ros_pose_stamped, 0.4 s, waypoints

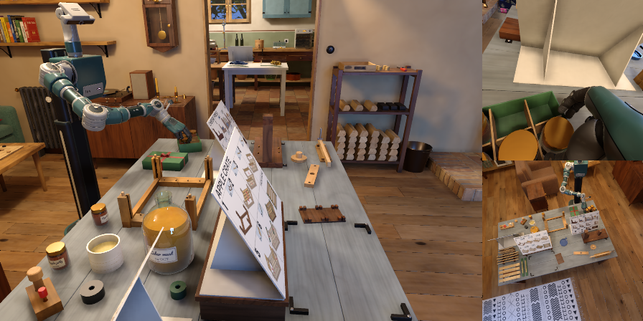R 562 143 74, 5 35 -94, 99 -13 1, 61, tips 15 8 125, 24 84 125, 6 84 125, -10 41 61, -22 40 55. Base. Camera 1496 -1245 656, -36 84 -40, 92 39 -1
pose: {position: {x: 0.5619, y: 0.1434, z: 0.0739}, orientation: {x: -0.740, y: -0.648, z: -0.137, w: 0.116}}
gripper: {position: 0.0609}
thumb: {thumb_x: 0.0149, thumb_y: 0.0084, thumb_z: 0.1246}
index: {index_x: 0.0239, index_y: 0.0844, index_z: 0.1252}
middle: {middle_x: 0.0061, middle_y: 0.0843, middle_z: 0.1252}
ring: {ring_x: -0.0100, ring_y: 0.0412, ring_z: 0.0609}
little: {little_x: -0.0218, little_y: 0.0401, little_z: 0.0551}
base: {forward: 0.0000, left: 0.0000, turn_left: 0.000}

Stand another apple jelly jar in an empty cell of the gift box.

pose: {position: {x: 0.5618, y: 0.1332, z: 0.1088}, orientation: {x: -0.741, y: -0.648, z: -0.133, w: 0.114}}
thumb: {thumb_x: 0.0150, thumb_y: 0.0089, thumb_z: 0.1246}
index: {index_x: 0.0238, index_y: 0.0848, index_z: 0.1256}
middle: {middle_x: 0.0061, middle_y: 0.0843, middle_z: 0.1255}
ring: {ring_x: -0.0100, ring_y: 0.0409, ring_z: 0.0640}
little: {little_x: -0.0216, little_y: 0.0399, little_z: 0.0570}
base: {forward: -0.0001, left: 0.0003, turn_left: 0.000}
